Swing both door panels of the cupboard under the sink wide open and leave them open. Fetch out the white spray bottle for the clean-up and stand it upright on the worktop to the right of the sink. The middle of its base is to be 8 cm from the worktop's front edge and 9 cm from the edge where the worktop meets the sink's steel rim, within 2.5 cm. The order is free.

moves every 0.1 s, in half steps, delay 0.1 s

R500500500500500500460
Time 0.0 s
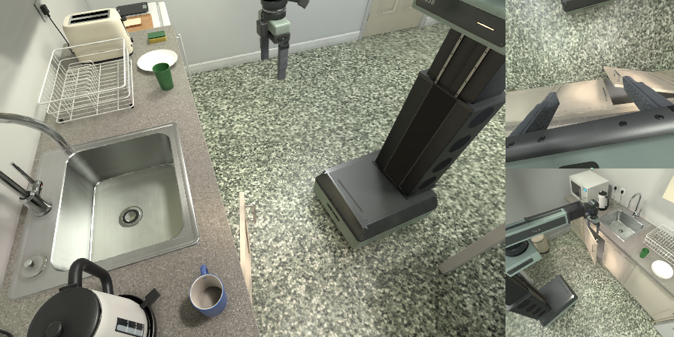C552 R515619443500600500539500408110e539552449

R498500484499502506460
R495498462496506517460
R493494444496510526500
R491490434493510530500
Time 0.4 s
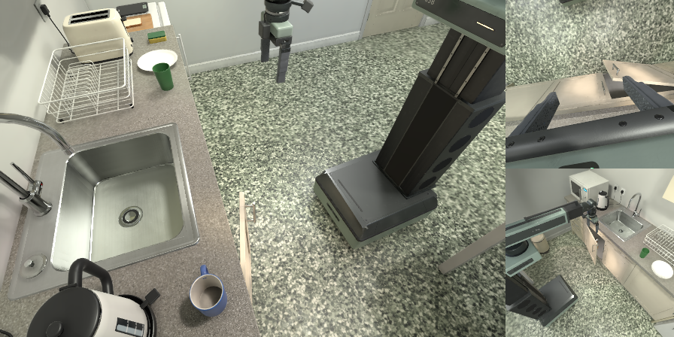C552 R514619436489599499535503406081e545552443

R490486430491510533460
R492480430492512535470
R492474430492512535500
R492470430491510533500
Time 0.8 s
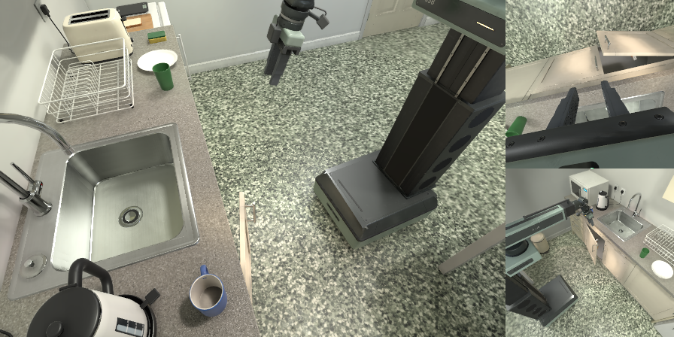C552 R512615420464593495526505404040e558552433

R493464432491510533500
R495460431490510535500
R497456433489510533500
R497454435489510531500
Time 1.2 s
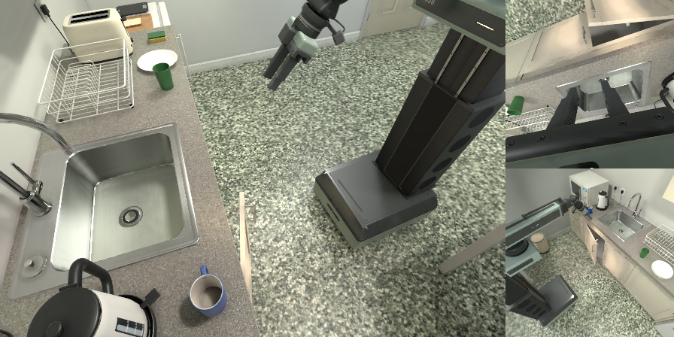C552 R511607405442581493517504401040e571552422

R495454442490508529500
R497460451491506525500
R499472469494504518500
R499486488
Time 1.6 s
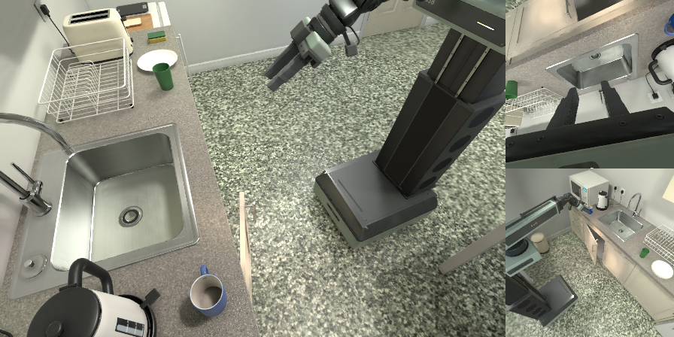C552 R510599395428569492511500401040e578552415

hold
R500500500
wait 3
R500504500
R500512500e500514500
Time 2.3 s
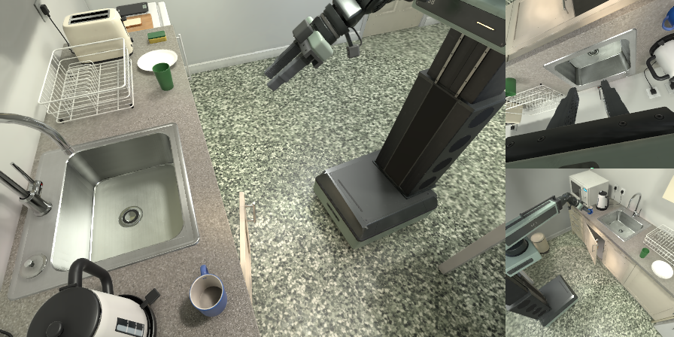C552 R510598394428568492511500401040e579553414

R500520500e500520500
R500528500e500528500
R500534500e500536500
R500542500e498540500
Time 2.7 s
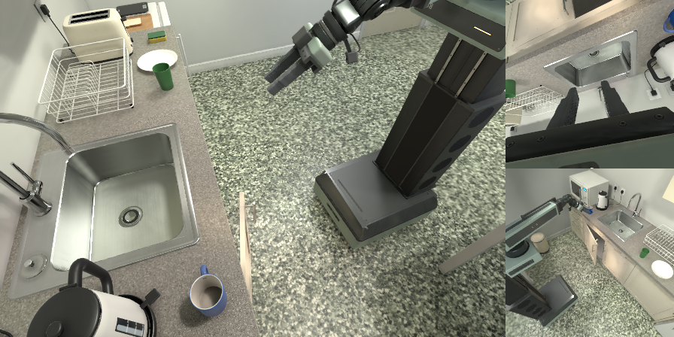C552 R510603394427568492511500401040e579559414

R500548500e496542499
R500554500e494544499
R500554500e494544499
R500552502e496542499
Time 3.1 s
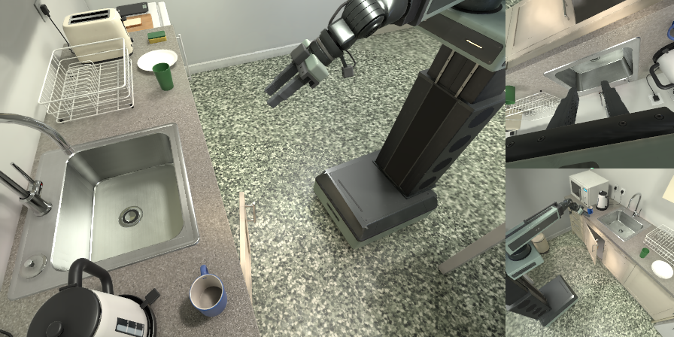C552 R510614394428569492511500401040e578568414

R500552502e498542498
R500550500e498542498
R500548500e500542498
R500548500e500542500
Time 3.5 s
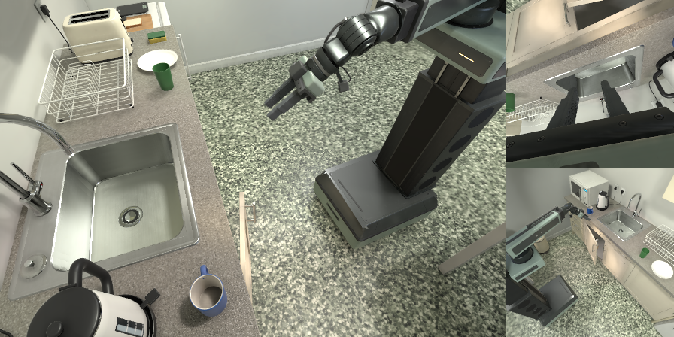C552 R510624394429570492511500401040e578578414

R500550500e498544498
R500548500e500542498
R500548500e500544500
R500548500e500544498
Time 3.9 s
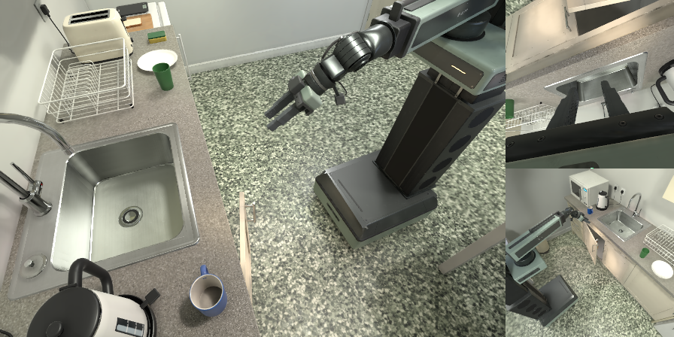C552 R510634394429569492511500401040e578588414

R500550500e498542498
R500550500e498542498
R500550500e498544498
R500548500e500544500
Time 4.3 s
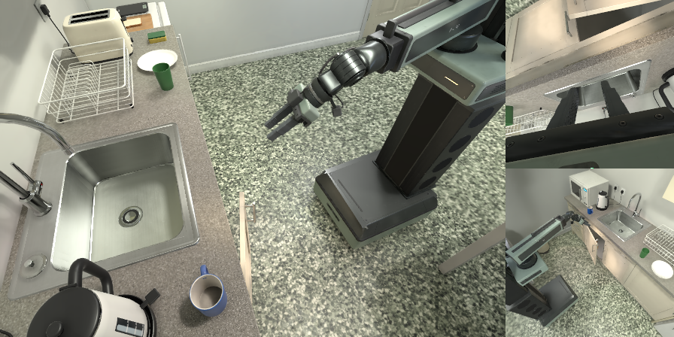C552 R510644394429570492511500401040e578598414

R500548500e500542500
R500550500e498542498
R500550500e498542498
R500550500e498542500
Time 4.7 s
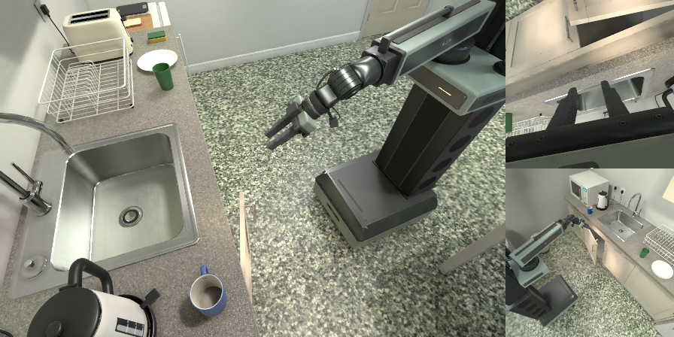C552 R510654394429570492511500401040e578608414

R500550500e500542500
R500548500e500542500
R500548502e500544500
R500548500e500544500
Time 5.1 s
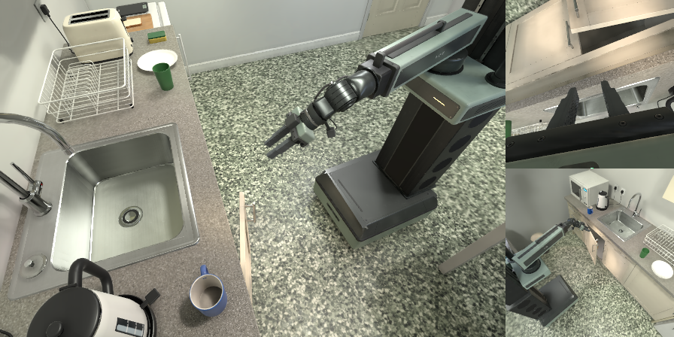C552 R510664394429570492511500401040e578618414

R500550500e498544498
R500548500e500542498
R500542500e502544500
R500536500e506542501
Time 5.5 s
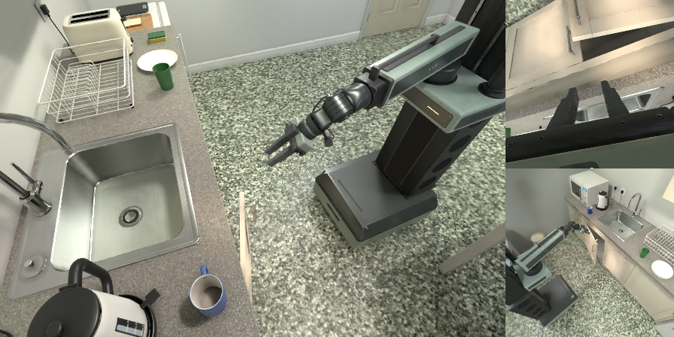C552 R510674395428569492511500401040e578628414

R500526500e504530499
R500516500e502516500
hold
hold
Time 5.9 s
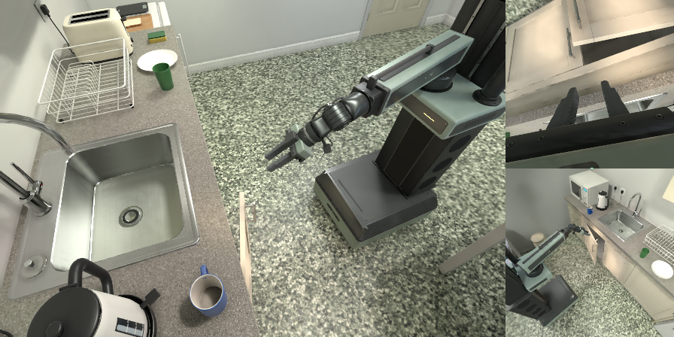C552 R510679394427568492511500401040e579633414

hold
R500502500
R500508500e500508500
R500516500e502518500
R500524500e502526500
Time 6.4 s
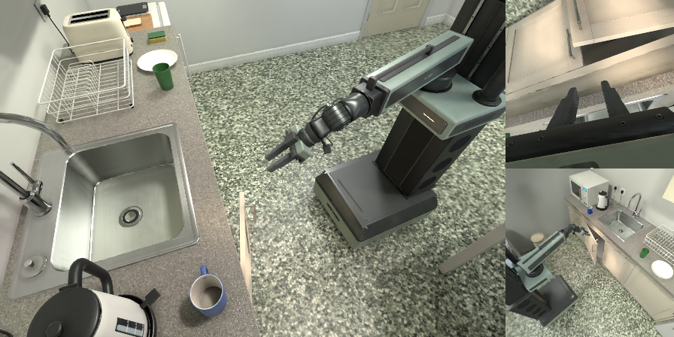C552 R510680394427568492511500401040e578635414

R500532500e500532500
R500538500e500538500
R500544500e498540498
R500552500e496542499
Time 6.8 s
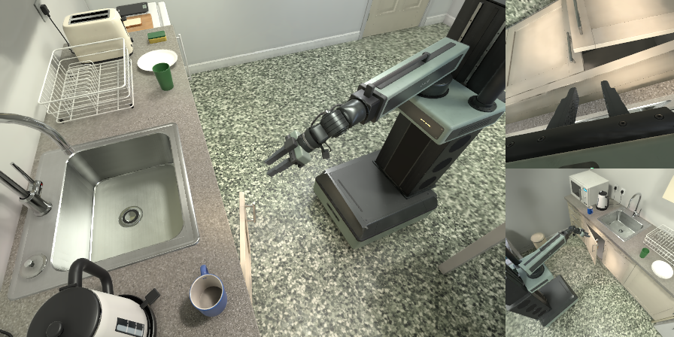C552 R510687394427568492511500401040e578643414

R500556500e493544497
R500552500e498544498
R500550502e500542500
R500550500e498544500
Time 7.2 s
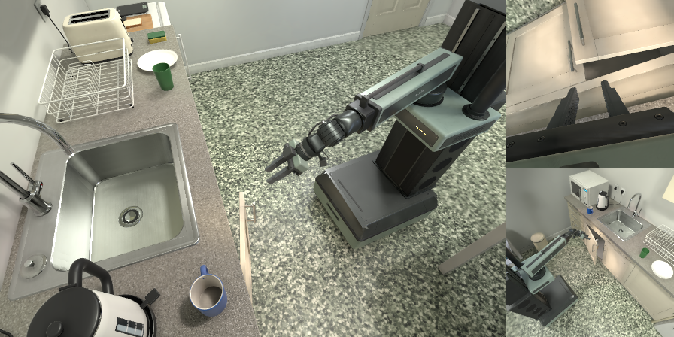C552 R510698394429570492511500401040e578653414

R500550500e500542498
R502548500e500542500
R502548500e500542500
R500548500e498542498
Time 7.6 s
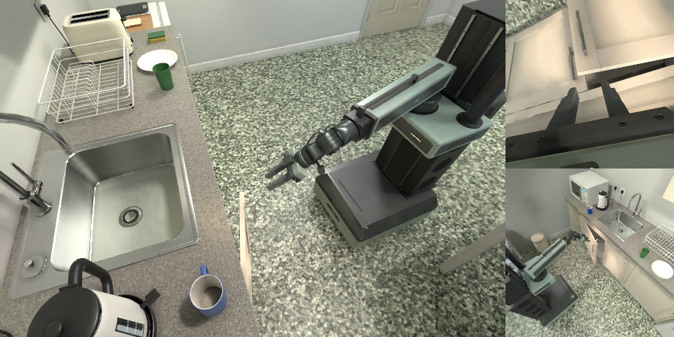C552 R510708394429570492511500401040e578663414

R500550500e498544498
R500550500e498544498
R500550500e498542498
R500550500e498544500
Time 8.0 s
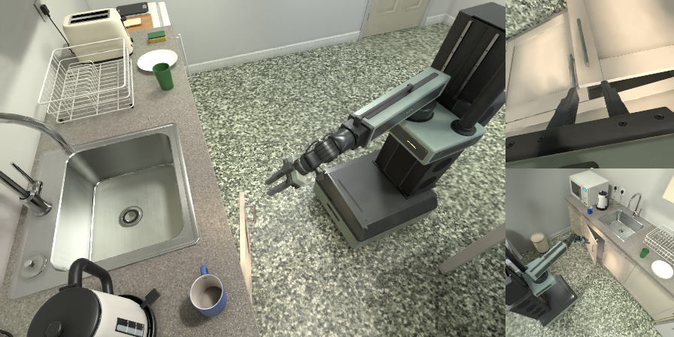C552 R510718394429570492511500401040e578673414

R500550500e498542500
R500548500e498542500
R500548500e500542500
R500548500e500542500
